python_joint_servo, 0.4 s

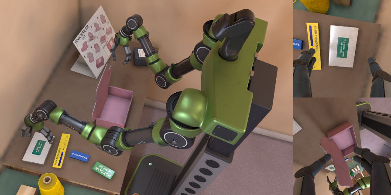R joints 19 21 112 25 -108 -167, 533 -273 276, -19 44 -88, -96 10 26, 55, tips 0 -36 145, 12 36 146, -12 36 147. L joints 1 32 66 -18 -61 -166, 716 281 105, -5 15 -99, 97 25 -1, 126, tips 0 74 145, 12 -74 146, -12 -73 147. Torso joints 657. Base. Camera 110 741 1372, 13 -60 -79, -91 -38 14
right.servo_j([0.324, 0.375, 1.957, 0.442, -1.893, -2.920])
right.gripper.move(0.055)
right.move_thumb(0.000, -0.036, 0.145)
right.move_index(0.012, 0.036, 0.146)
right.move_middle(-0.012, 0.036, 0.147)
left.servo_j([0.017, 0.554, 1.151, -0.309, -1.062, -2.897])
left.gripper.move(0.126)
left.move_thumb(0.000, 0.074, 0.145)
left.move_index(0.012, -0.074, 0.146)
left.move_middle(-0.012, -0.073, 0.147)
torso.move(0.657)
base.move(0.000, 0.000, 0.000)

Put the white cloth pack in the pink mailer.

right.servo_j([0.324, 0.374, 1.954, 0.441, -1.890, -2.922])
right.move_thumb(0.000, -0.037, 0.146)
right.move_index(0.012, 0.037, 0.146)
right.move_middle(-0.012, 0.035, 0.146)
left.servo_j([0.006, 0.573, 1.016, -0.340, -0.957, -2.841])
left.move_thumb(0.000, 0.075, 0.145)
left.move_index(0.012, -0.073, 0.146)
left.move_middle(-0.012, -0.074, 0.146)
